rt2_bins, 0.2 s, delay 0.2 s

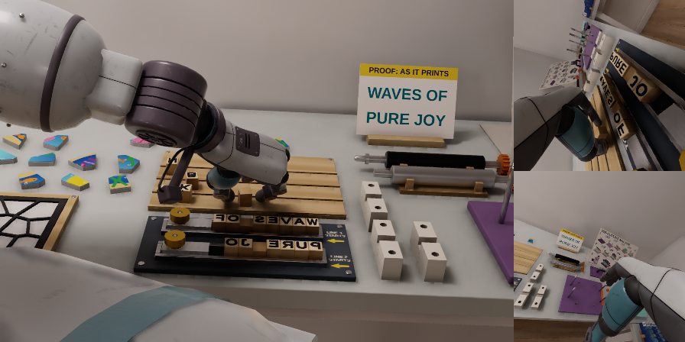R 774 -386 314, 0 0 -100, 100 0 0, 119, tips 21 -14 152, 30 130 154, 6 130 155. L 843 51 28, 54 31 -78, -50 86 0, 15, tips 22 -33 153, 23 -83 155, 9 -54 85. Camera 26 -273 502, 84 32 -45, 37 -93 5

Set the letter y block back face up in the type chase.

0 128 128 128 128 128 128 0 128 128 128 128 128 128 128 128 128 128 129 128 117 150 127 221 128 128 128 127 128 128 128 128 129
